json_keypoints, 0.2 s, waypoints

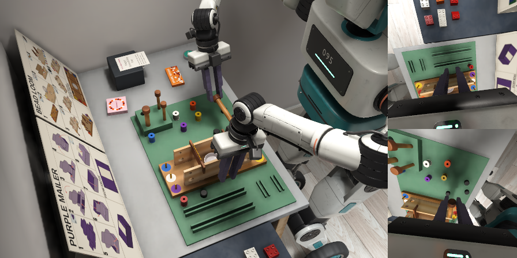R 388 -185 130, -4 34 -94, -98 -19 -3, 25. L 472 129 157, 15 1 -99, 99 8 15, 22. Base. Camera 758 681 1114, -20 -60 -78, -95 32 0
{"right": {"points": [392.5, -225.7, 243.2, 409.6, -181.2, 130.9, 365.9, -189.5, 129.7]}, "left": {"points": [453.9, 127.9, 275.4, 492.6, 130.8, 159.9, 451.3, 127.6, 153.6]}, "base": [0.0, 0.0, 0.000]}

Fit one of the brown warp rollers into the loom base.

{"right": {"points": [390.2, -236.5, 186.1, 395.0, -179.0, 79.7, 362.9, -182.0, 81.5]}, "left": {"points": [453.9, 127.7, 275.3, 492.6, 130.7, 159.9, 451.4, 127.5, 153.5]}}
